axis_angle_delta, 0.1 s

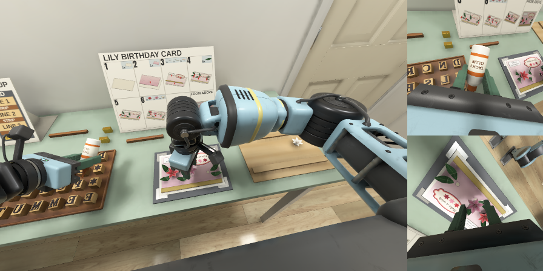R 434 -14 55, 0 0 -100, -87 50 0, 40. L 487 260 110, 67 -33 -66, -43 -90 1, 33. Base. Head -10 49. Camera 199 -14 478, 64 -12 -76, -18 -98 0

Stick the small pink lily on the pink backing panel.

right position: 0.1 0.0 -0.1; rotation: 0.39 -0.26 0.88 0.2; gripper: 3.8
left position: 0.0 0.0 0.0; gripper: 2.3
base: 0.0 0.0 0.0
head: 0.1 0.0
